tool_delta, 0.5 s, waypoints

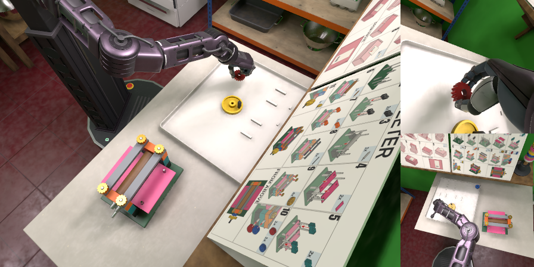R 101 733 625, -1 100 -2, 96 2 29, 29, tips 12 17 104, 21 59 105, 5 60 105, -8 34 51, -18 33 46. Base. Camera 802, -4 88 48, 100 4 0

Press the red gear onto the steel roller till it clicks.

R475446472512532527485t505539482i496480493m499480492r500501498l500501497 B500500500
